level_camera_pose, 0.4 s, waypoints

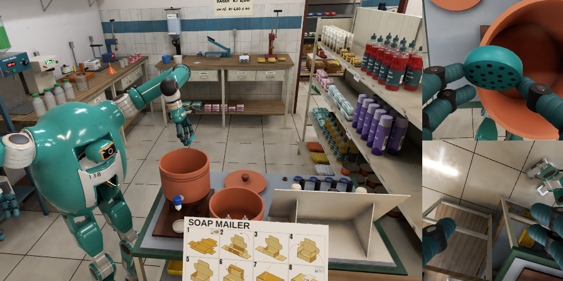R -600 556 585, 0 100 0, -28 0 96, 72, tips 0 -46 146, 12 45 147, -12 43 147. L -126 557 1069, 24 97 -6, -19 -1 -98, 43, tips 0 31 145, 12 -34 147, -12 -24 145. Base. Camera 1666, -2 47 88, 100 4 0
R350639396500600500472500596072t500500500i500500500m500500500 L469639517524597494481499402043t500500500i500500500m500500500 B500500500

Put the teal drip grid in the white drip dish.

Rm500501500 L456639499526596505444520419029t500492498i500511498
